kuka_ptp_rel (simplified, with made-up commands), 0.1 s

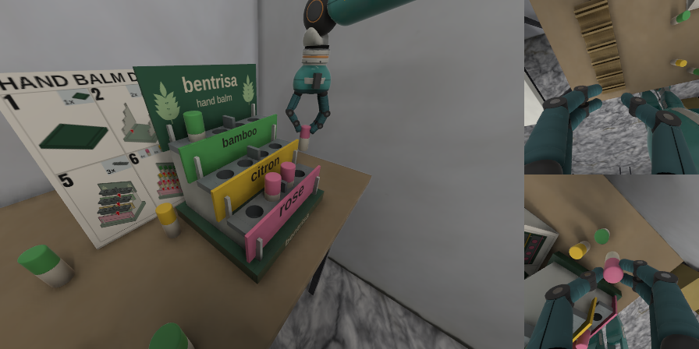R joints 83 69 -81 74 -83 76 -41, 541 -387 137, 1 0 -100, -46 -89 0, 20, tips 0 -18 145, 12 18 146, -12 18 146. L joints 101 119 -74 129 -64 96 -54, 270 399 342, 0 1 -100, 3 -100 -1, 26, tips 0 22 145, 12 -21 146, -12 -21 147. Torso joints 479. Base. Head -30 33. Camera 185 -44 293, 72 -42 -55, -50 -87 0

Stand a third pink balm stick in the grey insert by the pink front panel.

R: PTP_REL {A1 2.38, A2 0.92, A3 0.87, A4 2.14, A5 0.56, A6 3.48, A7 -1.37}
R: GRIP(4.6)
L: GRIP(26.3)
